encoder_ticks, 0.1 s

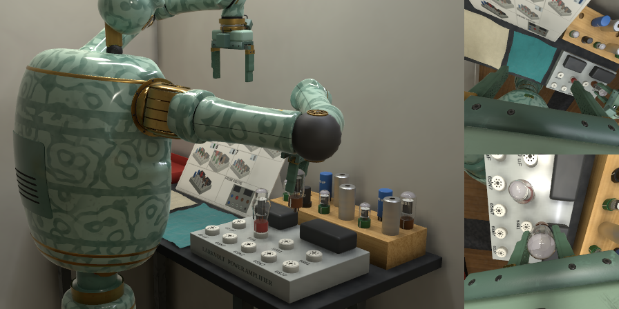R joints 85 72 -75 125 131 -107 -22, 380 -283 193, -5 17 -98, 94 33 1, 37. L joints 136 15 -99 85 164 -116 116, 443 34 414, 0 0 -100, 14 -99 0, 110. Torso joints 317. Base. Camera -636 -1342 624, 60 76 -24, 79 -62 0
3018,2864,1192,3471,3535,827,1798,37,3591,2216,923,3015,3920,729,3364,110,317,0,0,2048

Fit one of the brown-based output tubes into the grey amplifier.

3003,2895,1195,3496,3527,839,1773,29,3590,2215,922,3015,3919,729,3364,110,317,0,0,2048
